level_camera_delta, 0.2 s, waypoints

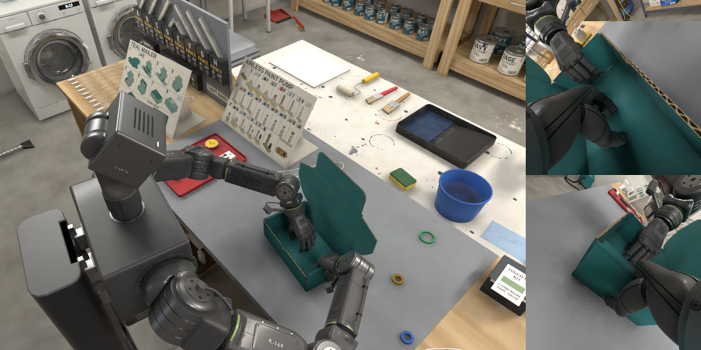R 183 1068 669, 2 100 2, -47 -1 88, 3, tips 13 34 102, 18 49 104, 3 50 104, -10 51 101, -23 52 91. L 106 1071 798, -5 99 9, -57 -11 81, 37, tips 13 -15 104, 17 -64 105, 3 -65 105, -10 -64 102, -23 -66 92. Base. Camera 1089, 0 69 72, 100 0 0

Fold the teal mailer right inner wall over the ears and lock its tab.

R500517498498500502497t497489499i498485493m500493498r500498500l500499500 L497514503502501503502t500500500i503497502m500500500r500501500l500501500 B500500500
